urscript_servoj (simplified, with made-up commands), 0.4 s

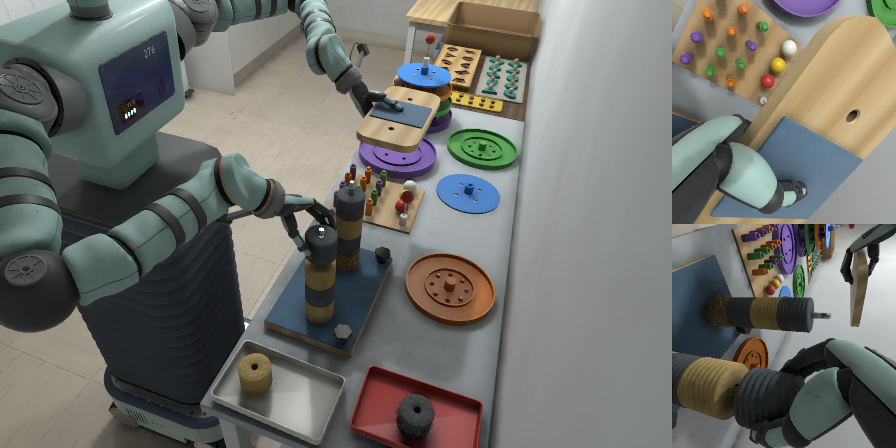R joints 59 58 -63 125 50 -63 19, 477 -102 219, 62 -17 -77, 26 97 0, 48, tips 13 9 105, 18 70 105, 3 69 105. L joints 58 81 -61 128 51 -63 -90, 525 259 295, 99 -16 0, 0 0 100, 15, tips 12 -26 104, 18 -53 106, 4 -53 105. Torso joints 315. Base. Camera 672 -655 787, -21 71 -67, 95 32 4
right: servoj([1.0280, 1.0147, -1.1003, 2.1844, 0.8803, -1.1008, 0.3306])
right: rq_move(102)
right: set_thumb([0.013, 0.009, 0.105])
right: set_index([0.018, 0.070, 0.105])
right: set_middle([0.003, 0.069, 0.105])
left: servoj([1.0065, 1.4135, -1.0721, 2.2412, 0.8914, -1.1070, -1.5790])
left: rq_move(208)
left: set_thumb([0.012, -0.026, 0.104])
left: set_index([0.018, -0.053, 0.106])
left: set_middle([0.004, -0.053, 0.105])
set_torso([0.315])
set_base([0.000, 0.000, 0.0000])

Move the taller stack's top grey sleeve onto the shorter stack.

right: servoj([0.9819, 0.9922, -1.1134, 2.1599, 0.8131, -1.0725, 0.3215])
right: rq_move(148)
right: set_thumb([0.013, 0.027, 0.103])
right: set_index([0.017, 0.060, 0.104])
right: set_middle([0.004, 0.062, 0.104])
left: servoj([1.0074, 1.4129, -1.0719, 2.2408, 0.8919, -1.1079, -1.5791])
left: rq_move(255)
left: set_thumb([0.014, -0.039, 0.100])
left: set_index([0.017, -0.042, 0.102])
left: set_middle([0.004, -0.046, 0.102])
set_base([0.000, 0.000, 0.0001])
